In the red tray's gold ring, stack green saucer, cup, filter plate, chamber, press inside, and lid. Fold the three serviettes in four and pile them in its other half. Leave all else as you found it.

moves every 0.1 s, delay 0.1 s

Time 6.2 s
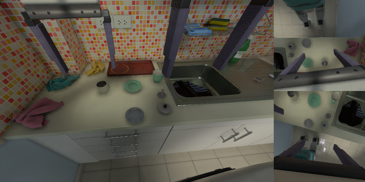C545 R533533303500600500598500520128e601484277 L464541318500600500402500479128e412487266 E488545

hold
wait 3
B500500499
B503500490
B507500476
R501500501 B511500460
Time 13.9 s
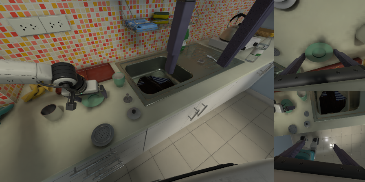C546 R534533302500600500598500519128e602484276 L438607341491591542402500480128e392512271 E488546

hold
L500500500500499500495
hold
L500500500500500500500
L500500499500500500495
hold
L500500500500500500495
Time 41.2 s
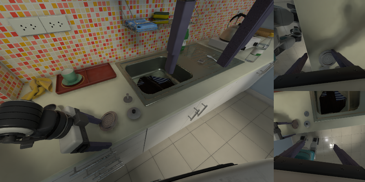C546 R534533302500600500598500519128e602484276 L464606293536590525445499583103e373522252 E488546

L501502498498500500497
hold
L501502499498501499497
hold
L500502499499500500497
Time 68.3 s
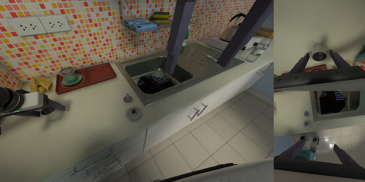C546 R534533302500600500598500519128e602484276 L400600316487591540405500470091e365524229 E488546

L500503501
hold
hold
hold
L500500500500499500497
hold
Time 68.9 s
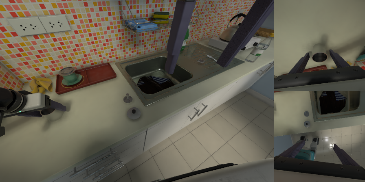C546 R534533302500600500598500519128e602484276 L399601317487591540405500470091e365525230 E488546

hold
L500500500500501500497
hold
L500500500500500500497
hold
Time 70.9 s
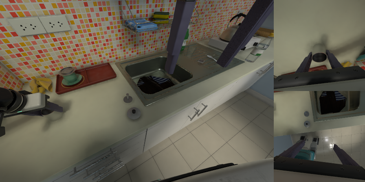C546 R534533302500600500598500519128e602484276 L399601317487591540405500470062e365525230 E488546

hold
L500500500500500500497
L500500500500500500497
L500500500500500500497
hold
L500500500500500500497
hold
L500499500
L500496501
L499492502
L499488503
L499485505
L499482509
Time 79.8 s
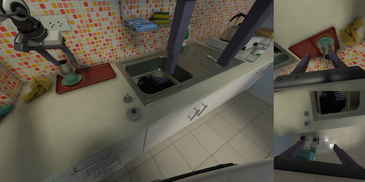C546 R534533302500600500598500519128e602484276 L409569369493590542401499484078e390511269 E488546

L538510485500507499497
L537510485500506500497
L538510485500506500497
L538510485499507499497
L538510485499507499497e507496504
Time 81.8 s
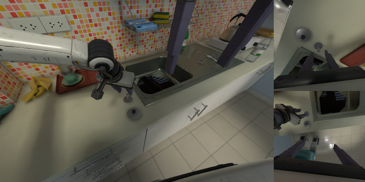C546 R534533302500600500598500519128e602484276 L485590338512590541404500529048e411509281 E488546

L500499500500500500497
L500499500500500500497
L500500500500500500497
hold
hold
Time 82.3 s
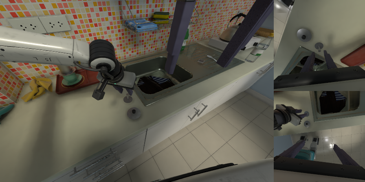C546 R534533302500600500598500519128e602484276 L486590337512590541404500529040e411509282 E488546

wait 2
L500502501500500500497
L500505502
L501509504500500500497
L502512505
L502513505500500500496
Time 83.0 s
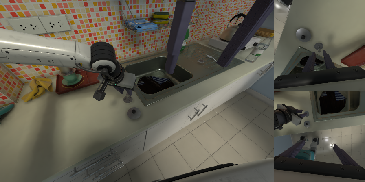C546 R534533302500600500598500519128e602484276 L486592338512590541404500529034e412510282 E488546

L502513506
L501511506
L501509503
L501505502
L501503502
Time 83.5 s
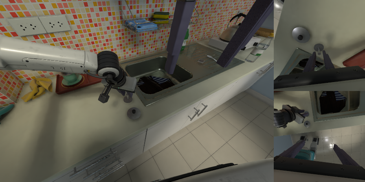C546 R534533302500600500598500519128e602484276 L487599341512591541404500529030e414514285 E488546

hold
hold
hold
L500500500500500500497
L500500500500500500496
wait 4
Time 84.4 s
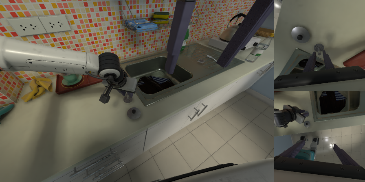C546 R534533302500600500598500519128e602484276 L487600342512590541404500529027e414514285 E488546

L500500500500500500497
hold
L500500500500500500497
hold
L500500500500500500497
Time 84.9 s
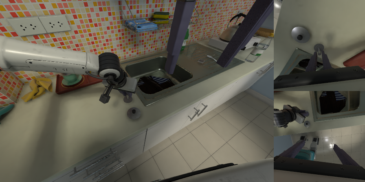C546 R534533302500600500598500519128e602484276 L487600342512590541404500529020e414514285 E488546

hold
L500500500500500500497
hold
L499500500500500500497
hold
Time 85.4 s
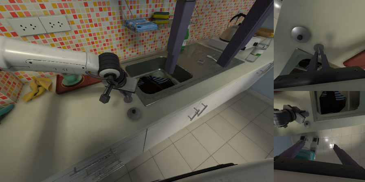C546 R534533302500600500598500519128e602484276 L487600342512590541404500529014e414514285 E488546

L500500500
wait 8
L500497500500500500497
L499494500
L498489500
L496486501
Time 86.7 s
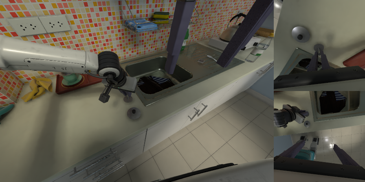C546 R534533302500600500598500519128e602484276 L487599342512590541404500529013e414514285 E488546

L493482502499499500500
L488480504500498500497
L480480506500497500500
L474482508500495500497
L467483512500493500500
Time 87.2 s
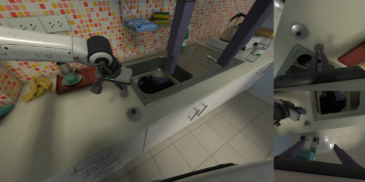C546 R534533302500600500598500519128e602484276 L481589343511591541403500526013e409510281 E488546

L463483513500492500500
L461483514500492500500e484494487
L460483514500492500500e486494488
L460483513500491500500
L460483513500491500500
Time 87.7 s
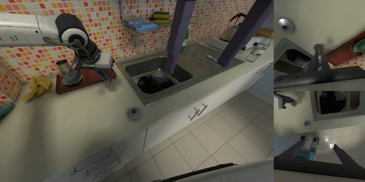C546 R534533302500600500598500519128e602484276 L461579351505590542401500512013e400507275 E488546

L460483514500492501500
L461483514500492501500
L461483513500491500500
L461483513500492500500
L461483513500492500500
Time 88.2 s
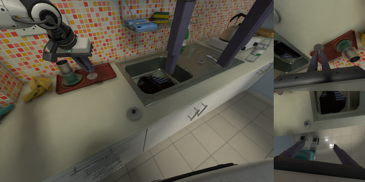C546 R534533302500600500598500519128e602484276 L439570358498591542400500496013e394507270 E488546

L461484513500492501500
L461484514500492501500e501496498
L462485514501492500500
L464487515501493500500
L466491516500495501500
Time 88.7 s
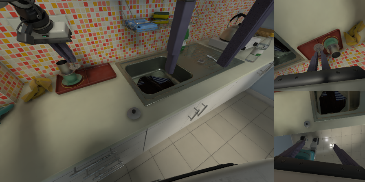C546 R534533302500600500598500519128e602484276 L417561366492591542402501481013e393506269 E488546

L470496517500497501500
L473500518
L475501517
L478502516
L482504514
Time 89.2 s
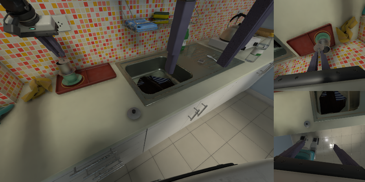C546 R534533302500600500598500519128e602484276 L401559375490591541403500476013e397509274 E488546

L485505511
L488504509
L491504508
L493503506
L496502503
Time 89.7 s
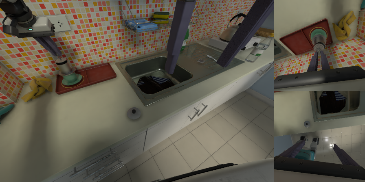C546 R534533302500600500598500519128e602484276 L393561381490591541403500476013e403514279 E488546

L498500501
hold
hold
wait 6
L500502500
L500503499
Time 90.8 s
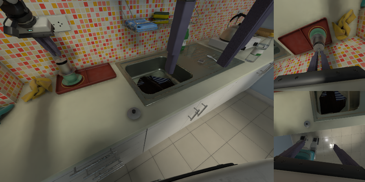C546 R534533302500600500598500519128e602484276 L392561382490591541403500476013e404514280 E488546

L499505499
L499505499
L501506499
L501505500
L500505500
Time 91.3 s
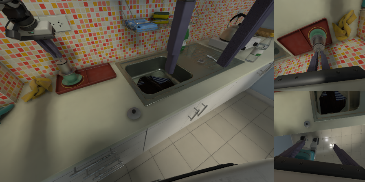C546 R534533302500600500598500519128e602484276 L392564381490591541403500476013e402515279 E488546

L500506500
L500505500
L500503500
hold
hold
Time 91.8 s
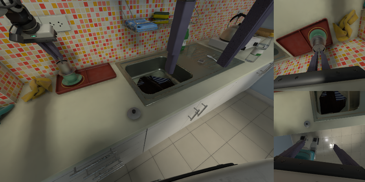C546 R534533302500600500598500519128e602484276 L392567381490591541403500476013e401516279 E488546

hold
L500502500
L500505500
L500508500
L500509500
L500510500
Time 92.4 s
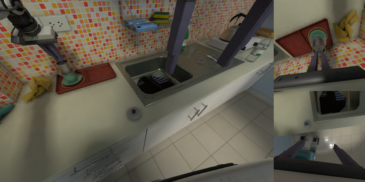C546 R534533302500600500598500519128e602484276 L392569381490591541403500476013e400517279 E488546

L500511500
L500511500
L499510500
L499508500
L500506500
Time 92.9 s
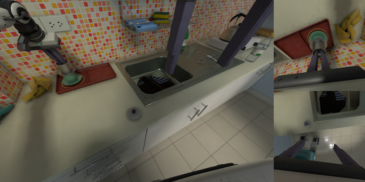C546 R534533302500600500598500519128e602484276 L392574381490591541403500476013e399519279 E488546

L500504500
L500504500
L501504500
hold
L500501500
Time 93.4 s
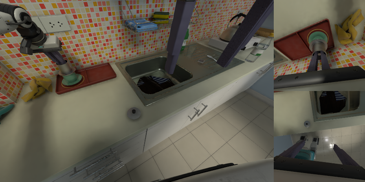C546 R534533302500600500598500519128e602484276 L392577381490591541403500476013e398520279 E488546

hold
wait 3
L500501500
L500502500
L500502500
L500502500
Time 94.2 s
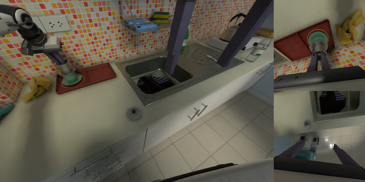C546 R534533302500600500598500519128e602484276 L392578381490591541403500476013e398521279 E488546

L500503500
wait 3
L500502500500500500505
L500501500
hold
L500500500
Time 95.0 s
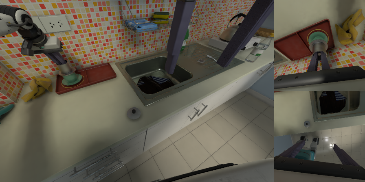C546 R534533302500600500598500519128e602484276 L392578381489590542403500476013e398521278 E488546

hold
hold
L500499500
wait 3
L500499500
L500498500
L500495500
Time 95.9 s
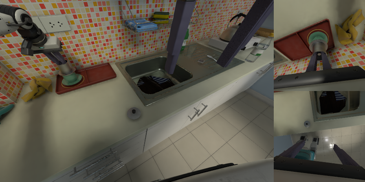C546 R534533302500600500598500519128e602484276 L392578381489590541403500476018e398520278 E488546

L500494500
L500492499
L500491499
L500490499
L501490499
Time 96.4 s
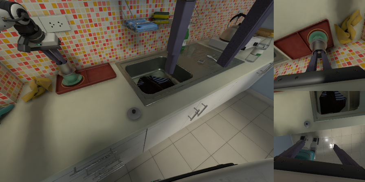C546 R534533302500600500598500519128e602484276 L392574381489590541403500476018e398519278 E488546

L501488497
L502486495
L502484494
L502484492
L501485492
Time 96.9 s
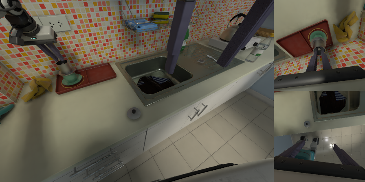C546 R534533302500600500598500519128e602484276 L392567379489590542403500476018e397515277 E488546

L502486493
L502491495
L501494497
hold
hold
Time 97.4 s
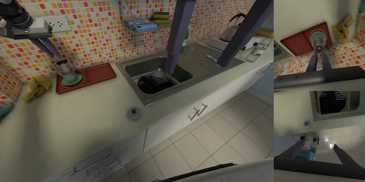C546 R534533302500600500598500519128e602484276 L393560376489590542403500476018e395512274 E488546

L500500500
L500500500
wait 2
L504502498500501500522e499496498
L510503494500502500500
L516505490500503500500
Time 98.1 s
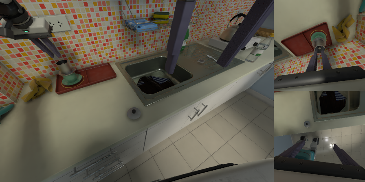C546 R534533302500600500598500519128e602484276 L394561375490590541403500477018e395511273 E488546

L523508486500505500500
L529510483500506500500
L533511480499507499500
L535512479499507499500
L535512480500508500500
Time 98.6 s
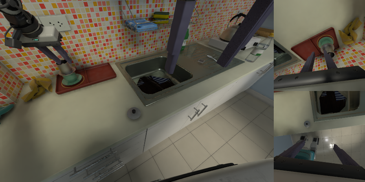C546 R534533302500600500598500519128e602484276 L409566366494591542401500487040e389510267 E488546

L534512479500508500500
L535511479499507499500
L535511480499507499500
L535512479500508500500e500497498
L535512479500508500500e501496499
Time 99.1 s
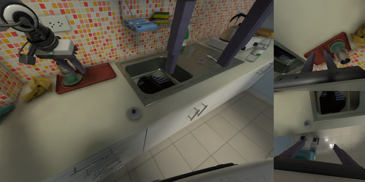C546 R534533302500600500598500519128e602484276 L429572354500590543400500501040e386510264 E488546

L535512479499508499500
L535512479499507499500
L535512479500507500500
L535512479500508500500
L535512479499508500500
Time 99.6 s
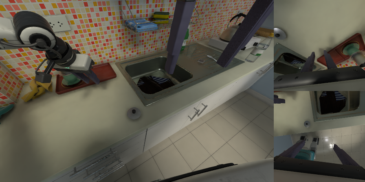C546 R534533302500600500598500519128e602484276 L448579342506590542401500515040e387509265 E488546

L535512480499507499500
L535512480500507499500e511497509
L534512479500508500500e512496509
L534511479500508500500
L535512479500507500500
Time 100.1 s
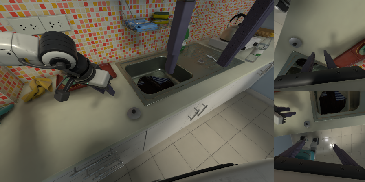C546 R534533302500600500598500519128e602484276 L467585331512591541404500530040e393508270 E488546

L535512479500507500500
L535511479500508499500
L534511479499508499500
L530510481499506500500
L526509485500505500500
